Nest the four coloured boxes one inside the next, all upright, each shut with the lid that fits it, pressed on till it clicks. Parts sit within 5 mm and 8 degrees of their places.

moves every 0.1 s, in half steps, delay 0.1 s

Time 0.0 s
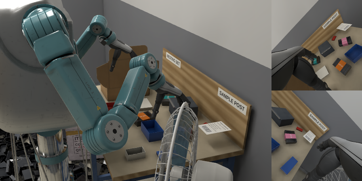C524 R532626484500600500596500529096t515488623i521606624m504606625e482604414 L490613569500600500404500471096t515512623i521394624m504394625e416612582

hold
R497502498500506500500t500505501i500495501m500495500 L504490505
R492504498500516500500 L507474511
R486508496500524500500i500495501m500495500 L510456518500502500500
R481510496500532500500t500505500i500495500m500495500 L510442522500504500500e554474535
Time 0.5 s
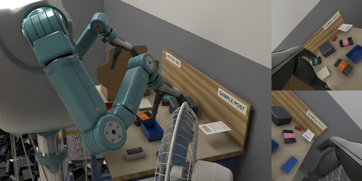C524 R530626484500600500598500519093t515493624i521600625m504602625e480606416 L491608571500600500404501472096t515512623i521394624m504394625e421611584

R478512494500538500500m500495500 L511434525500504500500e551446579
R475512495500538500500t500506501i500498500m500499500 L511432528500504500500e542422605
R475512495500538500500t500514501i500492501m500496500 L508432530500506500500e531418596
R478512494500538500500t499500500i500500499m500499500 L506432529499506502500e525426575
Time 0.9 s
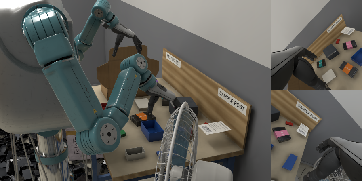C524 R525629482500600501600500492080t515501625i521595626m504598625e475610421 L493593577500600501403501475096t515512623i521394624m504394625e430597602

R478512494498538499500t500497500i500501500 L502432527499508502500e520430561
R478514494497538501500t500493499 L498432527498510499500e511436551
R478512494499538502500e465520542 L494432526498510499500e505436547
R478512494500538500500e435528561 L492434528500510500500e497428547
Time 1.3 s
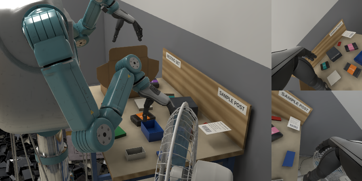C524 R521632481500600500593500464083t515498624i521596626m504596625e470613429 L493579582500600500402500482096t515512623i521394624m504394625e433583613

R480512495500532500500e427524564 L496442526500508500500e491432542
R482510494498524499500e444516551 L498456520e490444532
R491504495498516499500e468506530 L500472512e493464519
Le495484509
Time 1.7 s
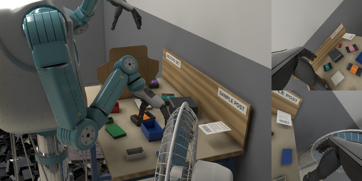C524 R517633480500600500585500447084t515497624i521596626m504596625e458617439 L492569587500600500401500485096t515512623i521394624m504394625e431571620

hold
hold
L500500500
B500501504
B502505514
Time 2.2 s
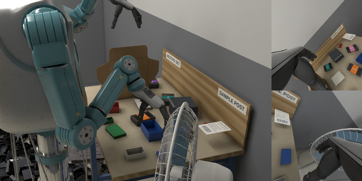C524 R518633480500600500585500447084t515497624i521596626m504596625e458617440 L492569587500600500401500485096t515512623i521394624m504394625e430570621

R499500502 B503511527
B505516541
B506520552
B506523561
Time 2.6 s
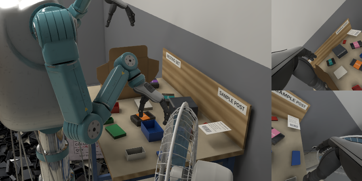C524 R518633498500600500590500457084t515497624i521596626m504596625e464617451 L480569601500600500404500473096t515512623i521394624m504394625e415570628

B506526568
B507528572
R499500502 B507528574
B507528573
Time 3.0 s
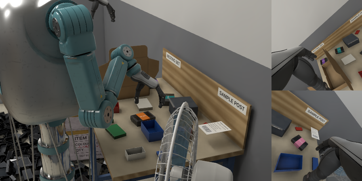C524 R514633532500600500598500478084t515497624i521596626m504596625e471617474 L455569624500600500412500453096t515512623i521394624m504394625e385571636

B507526569
B506523562
B505520553
B505516542
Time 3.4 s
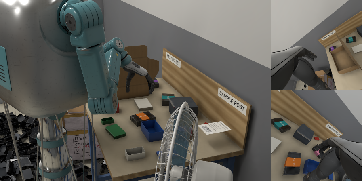C524 R504633560500600500600500497084t515497624i521596626m504596625e473617495 L428569639500600500422500437096t515512623i521394624m504394625e358571637

B504511530
B502506517
hold
hold
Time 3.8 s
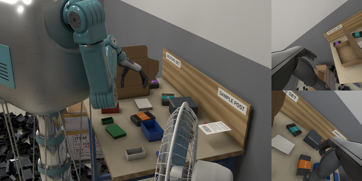C524 R500633568500600500600500503084t515497624i521596626m504596625e473617501 L419569643500600500426500433096t515512623i521394624m504394625e349571636

hold
hold
hold
hold
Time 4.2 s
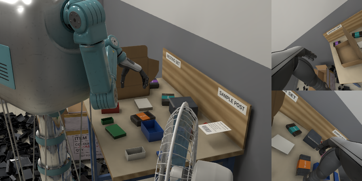C524 R500633568500600500600500503084t515497624i521596626m504596625e473617501 L420569643500600500426500433096t515512623i521394624m504394625e350571636

hold
hold
R500510500e500508500 L500510500e493502500
R500526500e500526500 L500526500e486510503
R500542500e500540500 L500542500e481520505
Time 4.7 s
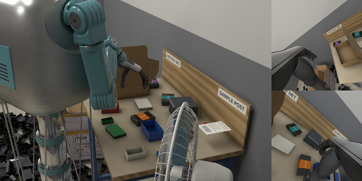C524 R500636568500600500600500503084t515497624i521596626m504596625e473619501 L419572642500600500426500433096t515512623i521394624m504394625e348571637

R500550500e498546499 L501550503e480528502
R500552500e497546498 L501552503e480530502
R500546500e498546499 L500548500e485528502
R500534500e501544505 L498534499e491524507
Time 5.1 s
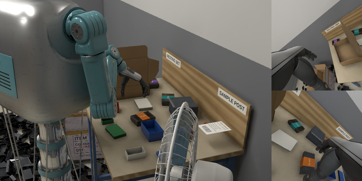C524 R500647568500600500600500503084t515497624i521596626m504596625e473629500 L420582643500600500426500433096t515512623i521394624m504394625e344578637

R500518500e502532508 L498518499e496512507
L500504500e495500504
hold
R500500500
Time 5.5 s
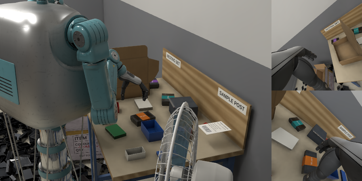C524 R500649568500600500600500503084t515497624i521596626m504596625e473633501 L420584643500600500426500433096t515512623i521394624m504394625e343579638

hold
hold
B500500505
B501500515
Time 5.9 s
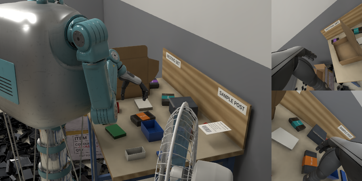C524 R500649568500600500600500503084t515497624i521596626m504596625e473633501 L419585643500600500426500433096t515512623i521394624m504394625e343579638

B501500520
B501500514
hold
L501500498
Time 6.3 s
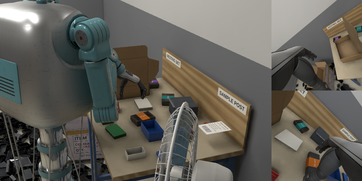C524 R498649572500600500600500508084t515497624i521596626m504596625e474633504 L414585643500600500429500429096t515512623i521394624m504394625e338579635

hold
hold
R508476498500502500500e473500514
R523456493500506500500e454500531
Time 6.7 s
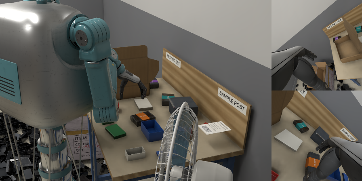C524 R498649572500600500600500507084t515497624i521596626m504596625e474633504 L415585643500600500429500429096t515512623i521394624m504394625e339579635

R551452484500516500500e464498537
R577464476500522500500e493494535
R594484472500526500500e523494523
R599502471498528499500e539496512
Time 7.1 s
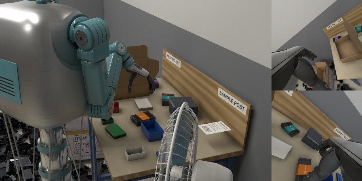C524 R513640568499600500600501493084t515497624i521596626m504596625e469632512 L415585643500600500429500429096t515512623i521394624m504394625e339579635

R602510470499530497500e544494508
R599512471501528498500e544492508
R599512471500528500500
R599510471500528500500
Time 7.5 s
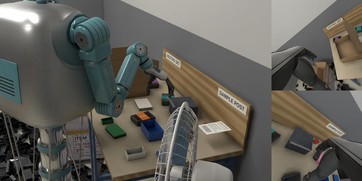C524 R535642562499600500596501472084t515497624i521596626m504596625e479631514 L414585643500600500429500429096t515512623i521394624m504394625e339579635

R599510471499528497500
R599512471499528497500
R599512471501528498500
R599512471501528498500
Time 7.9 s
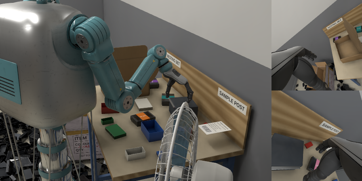C524 R556645556499600500588501453084t515497624i521596626m504596625e489627518 L415585643500600500429500429096t515512623i521394624m504394625e339579635

R599512471501528498500e562470514
R597516470498528499500
R591532473498526499500
R579552477501522498500
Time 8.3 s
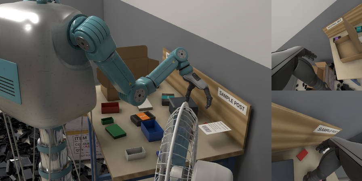C524 R574648550499600499578500437084t515497624i521596626m504596625e499622521 L415585643500600500429500429096t515512623i521394624m504394625e339579635

R560574482501518498500
R542586488501512498500
R525578494499506497500
R511560497
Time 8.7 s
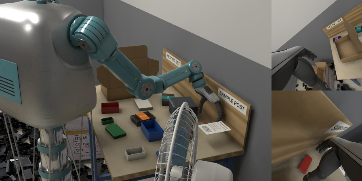C524 R586665547499600500570500428084t515497624i521596626m504596625e508615524 L415585643500600500429500429096t515512623i521394624m504394625e339579635

R503534499
R500510500501500498500
hold
hold
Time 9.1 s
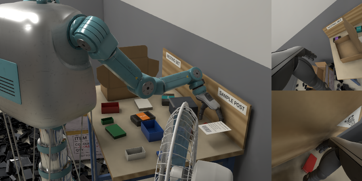C524 R587669547500600500569500428084t515497624i521596626m504596625e508615524 L415585643500600500429500429096t515512623i521394624m504394625e339579635

R497516501t500504500i500499500m500497500
R497528501t500509500i500493500m500492500
R497526501499502502500t500513500i500490500m500488500
R499516502t500512500i500490500m500488500
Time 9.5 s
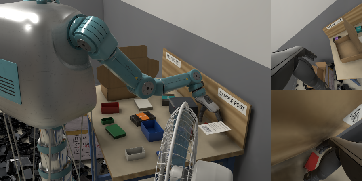C524 R586673547500600500569500428069t515505624i521590626m504589625e508615524 L415585643500600500429500429096t515512623i521394624m504394625e339579635

R500506500500500500500t500512500i500490500m500488500
R500502500t500511500i500490500m500488500
Rt500499500i500498500m500499500
Rt500510499i500497499m500498499
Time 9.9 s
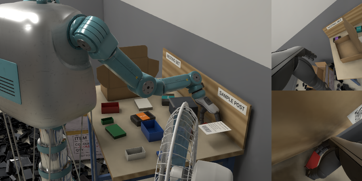C524 R586674547500600500569500428057t515510625i521582626m504581626e508614525 L415585643500600500429500429096t515512623i521394624m504394625e339579635

Rt501522497i500491499m500495498
Rt502530495i499485498m500491498
R500498500t502527495i499484498
R498490499t502529494i499481497m500487497
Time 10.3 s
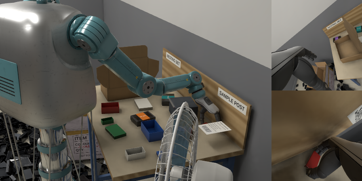C524 R586674547500600500569500428054t515513624i521582625m504582625e508614525 L415585643500600500429500429096t515512623i521394624m504394625e339579635

R497468501
R493446503500496500500
R483422509500492500500
R469410512500486500500
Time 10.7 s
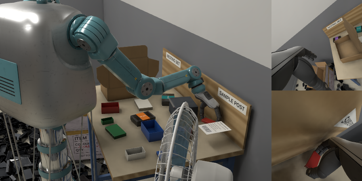C524 R585663548500600500571500430054t516513624i520582625m504582625e506617523 L415585643500600500429500429096t515512623i521394624m504394625e339579635

R451414520500480500500
R435428527499472502500e467526485
R425444532499468502500e464528483
R418460535499464502500e459526483
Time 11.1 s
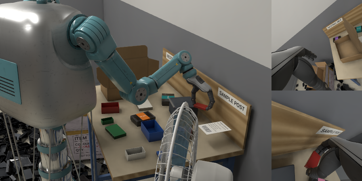C524 R572647552500600500583500444054t516513624i520582625m504582625e499622520 L415585643500600500429500429096t515512623i521394624m504394625e339579635

R415468538499462502500
R415470538499462502500
R413470536499464502500t500529494i500482498m501488498
R416468536500464500500
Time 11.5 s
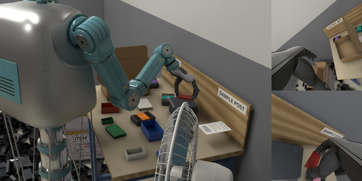C524 R554640560500600500595500469054t515513624i520582625m504582625e490627518 L415585643500600500429500429096t515512623i521394624m504394625e339579635

R416468536502464501500
R416470536501464503500
R416476536499464502500e479508497
R419484533499464502500e481508493
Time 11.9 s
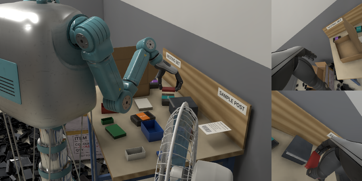C524 R536634567500600500600500495054t514513624i521582625m504582625e484629517 L414585643500600500429500429096t515512623i521394624m504394625e339579635

R438504526499472502500
R459518518500482500500
R480516509502492501500
R493506503
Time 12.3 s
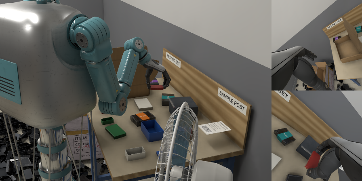C524 R526636571500600500600500510054t514513624i521582625m504582625e480631514 L414585643500600500429500429096t515512623i521394624m504394625e339579635

R500502500t503528494
hold
hold
B499502493
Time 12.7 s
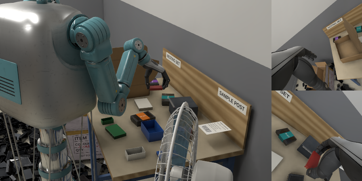C524 R526636571500600500600500510054t515513624i521582625m504582625e479631514 L415585643500600500429500429096t515512623i521394624m504394625e339579635

B496504481
B493507467
B491511454
B489513444
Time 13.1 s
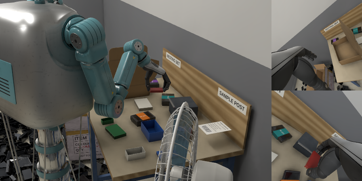C524 R526636560499600501600501500054t515513624i521582625m504582625e474631508 L422585642500600500423500436096t515512623i521394624m504394625e345579641

B488515436
B487516430
B487517426
B486518426
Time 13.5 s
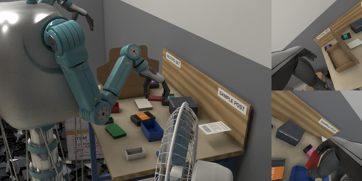C524 R523636539500600501598501482054t515513624i521582625m504582625e464631498 L435585638500600500413500451096t515512623i521394624m504394625e357579650

B487517429
B488515434
B489514441
B490512450
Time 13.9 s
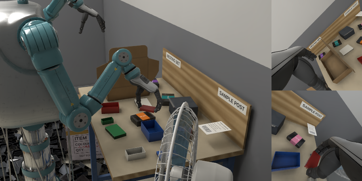C524 R513636513500600501592501460054t515513624i521582625m504582625e444631486 L450585630500600500404500473096t515512623i521394624m504394625e380579660

B493509462
B495505475
B498502489
hold
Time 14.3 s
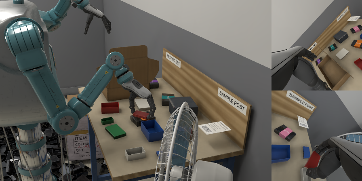C524 R508636505500600501588500452054t515513624i521582625m504582625e437631483 L455585626500600500402500481096t515512623i521394624m504394625e388579662

hold
hold
hold
hold
R487508518500492500500
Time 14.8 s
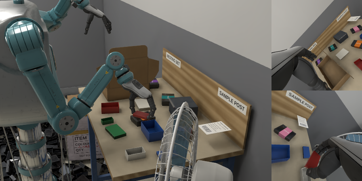C524 R508636505500600501588500453054t515513624i521582625m504582625e437631483 L455585626500600500402500481096t515512623i521394624m504394625e388579662

R475516538500482500500
R464524556500474500500
R457528565500468500500
R452530572500466500500
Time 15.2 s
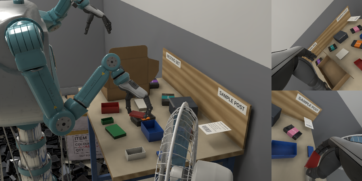C524 R502640514500600500594500466054t515513624i521582625m504582625e431632484 L455585627500600500402500481096t515512623i521394624m504394625e388579662

R451530573500466500500
R452532572500466500500e471504494
R452532572502466501500e476504493
R452532572502466501500
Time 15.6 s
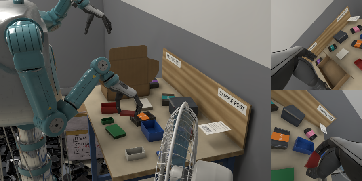C524 R492646529500600500600500490054t515513624i521582625m504582625e424633483 L455585627500600500402500481096t515512623i521394624m504394625e388579662

R452530572500466500500e493502491
R452530572500466500500e513500482
R452532572502466501500e528498480
R453536570502466501500e522498490
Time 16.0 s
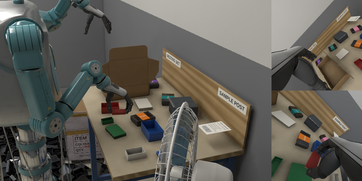C524 R481653544500600499599500515054t515513624i521582625m504582625e426633481 L455585627500600500402500481096t515512623i521394624m504394625e388579662

R456538567500468500500e511498502
R465536554500474500500e511498502
R476532537502482501500e519498495
R490520517e517498491
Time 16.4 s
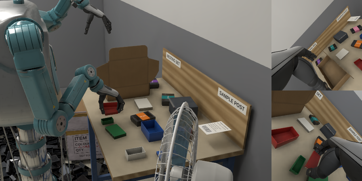C524 R473661557500600499593500536054t515513624i521582625m504582625e429633481 L455585627500600500402500481096t515512623i521394624m504394625e388579662

R497508505
hold
hold
R498508499510498511500
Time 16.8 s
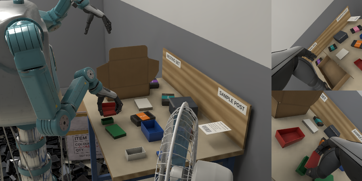C524 R472662558500600500593500537054t515513624i521582625m504582625e430633480 L455585627500600500402500481096t515512623i521394624m504394625e388579662

R495518497520496521500e509498466
R498522496523496523500e524496456
R503520495518498520500e531492460
R502518497511500513500e525494473
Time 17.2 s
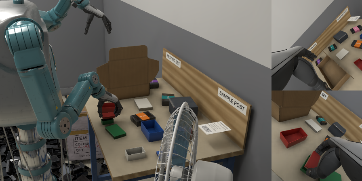C524 R471667558485598513591509540054t515513624i521582625m504582625e434632473 L455585626500600500402500481096t515512623i521394624m504394625e388579662

R500514500e516494484
R495510501e506498494
R493502503
R493500503
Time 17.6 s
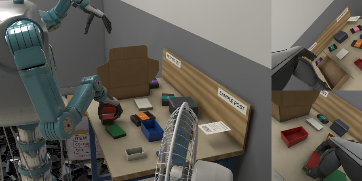C524 R470669558483597515591510540054t515513624i521582625m504582625e436631471 L455585626500600500402500481096t515512623i521394624m504394625e388579662

R492500505499500497500
R491502504493500491500
R491504507486500485500
R491508507480500479500
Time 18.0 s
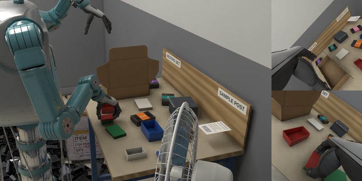C524 R468669559488599510591507540054t515513624i521582625m504582625e434632473 L455585626500600500402500481096t515512623i521394624m504394625e388579662

R493508508479500476500
R495504504486500485500
R499502502
R501504498
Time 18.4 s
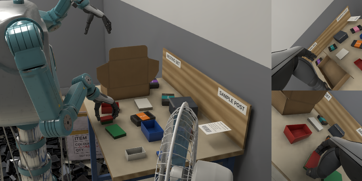C524 R468670560500600500592500539054t515513624i521582625m504582625e433632478 L455585627500600500402500481096t515512623i521394624m504394625e388579662

R501504498
hold
hold
R500502500
R500506500
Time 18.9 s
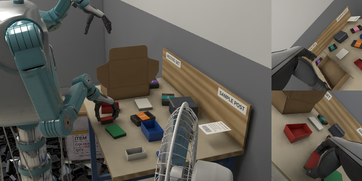C524 R468671559499600500592500539054t515513624i521582625m504582625e433632477 L455585627500600500402500481096t515512623i521394624m504394625e388579662

R500510500
R500514500
R500516500
R498516499
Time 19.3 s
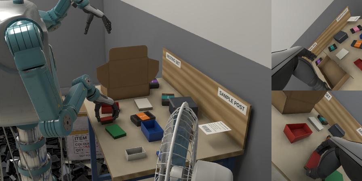C524 R468671560500600501592500539054t515512624i521581625m504581625e433632477 L455585626500600500402500481096t515512623i521394624m504394625e388579662

R498516499
R498518499
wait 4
R502500501500500500500t501515498i500491499m500494499
R500500500499500502500t500501500i500500501m500499500
R500502500t500499500i500501500m500501500
